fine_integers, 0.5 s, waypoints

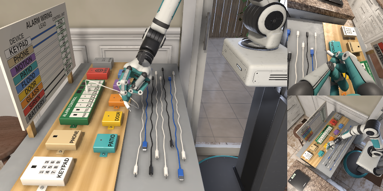R 564 244 987, 37 69 -62, 63 -68 -37, 15, tips 0 32 89, 4 -4 142, -1 -7 126, -6 3 142, 17 5 105. Base. Camera 472 915 1377, 4 -87 -49, -100 -4 -1
56392,24426,98721,-22813,-6816,-8146,1455,0,3168,8926,433,-408,14239,-91,-719,12569,-604,332,14241,1666,505,10514,0,0,0

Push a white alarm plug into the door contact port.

59691,21290,100376,-20491,-14857,-12949,1903,0,2779,10010,-698,329,13297,-997,-1338,11169,447,-550,13309,2027,657,9424,1,1,-1
